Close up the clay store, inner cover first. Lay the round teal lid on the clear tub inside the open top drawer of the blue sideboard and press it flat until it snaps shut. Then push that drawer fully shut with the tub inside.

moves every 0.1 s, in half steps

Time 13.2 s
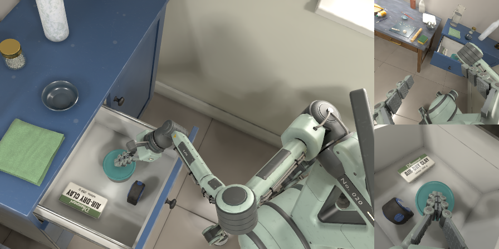C561 R489789367439578488481500598000e555695309 L583684265428565525494458591116e659701195

R502486498e506472500
R504450498498500494500e512446500
R510412494494500492500e520420504
R520398490490502486500e528402510
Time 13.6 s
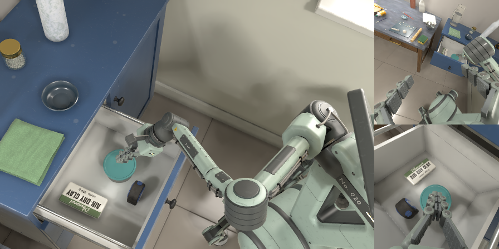C561 R491776366444581486481504598000e558685309 L582684265428565525494458591116e659701196

R524398486488502482500e534400514
R530400486486502480500e538404520
R540404480484504478500e546392532
R552412473482504476500e552398533
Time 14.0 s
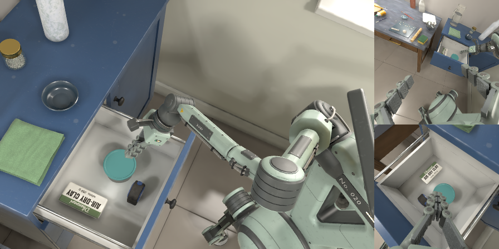C561 R499754362456587478486517597000e567663313 L582684265428565525494458591116e659701195

R566430465480502474500e556408537
R578452459478502470500e554426531
R588470453478504470500e550436534
R594486449478504470500e544452524
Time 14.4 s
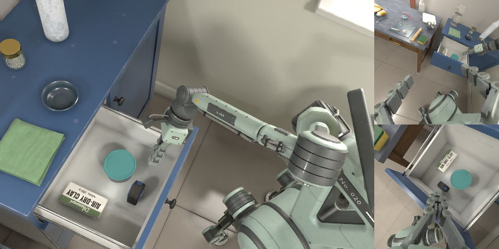C561 R516744353473590465494535594000e579645320 L582684265428565525494458591116e659701195

R595496447476502470500e538460526
R594504449478502470500e530462532
R586524453480502472500e506478526
R572548461482502476500
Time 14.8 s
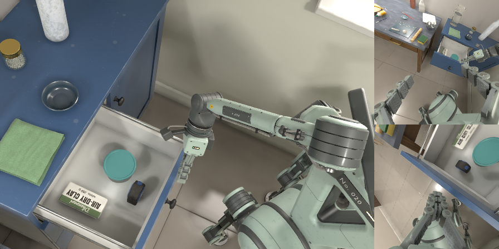C561 R535748342490587451504549587000e586638325 L583684265428565525494458591116e659701195

R538570478488502484500
R508574494494500492500
R496558502
R496536502
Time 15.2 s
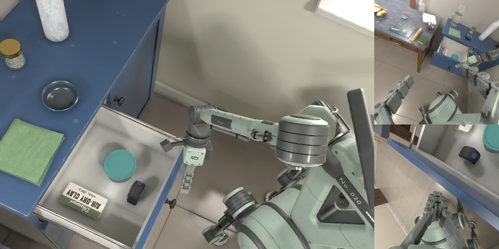C561 R538761340495585448507553585000e573644328 L582684265428565525494458591116e659701195

R498516502
hold
hold
hold
